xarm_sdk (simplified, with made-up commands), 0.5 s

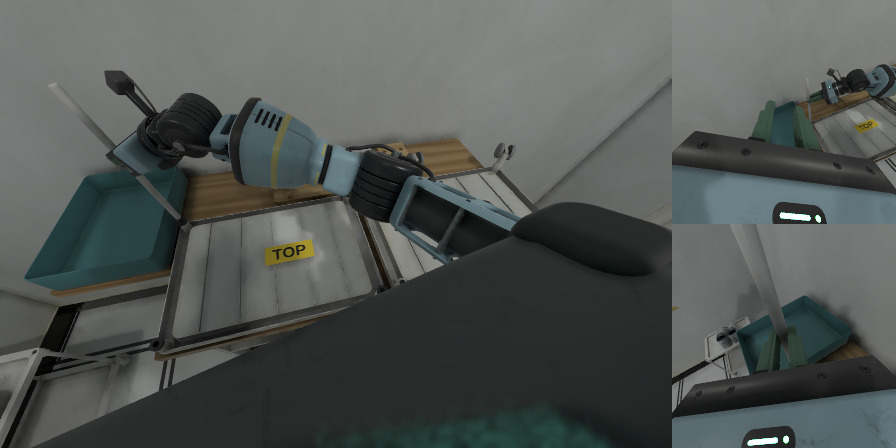R 647 209 255, 51 78 -38, 84 -55 0, 12. L 398 408 557, 87 -37 -34, -49 -75 -43, 26. Base. Head -23 54. Camera 161 -28 524, 54 -23 -81, -39 -92 0
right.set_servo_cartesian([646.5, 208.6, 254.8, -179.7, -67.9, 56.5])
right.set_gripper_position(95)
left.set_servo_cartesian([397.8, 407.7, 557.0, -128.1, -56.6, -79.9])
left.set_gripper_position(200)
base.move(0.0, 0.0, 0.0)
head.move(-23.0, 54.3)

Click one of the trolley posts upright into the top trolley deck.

right.set_servo_cartesian([646.0, 208.8, 225.0, -179.8, -67.9, 56.6])
right.set_gripper_position(0)
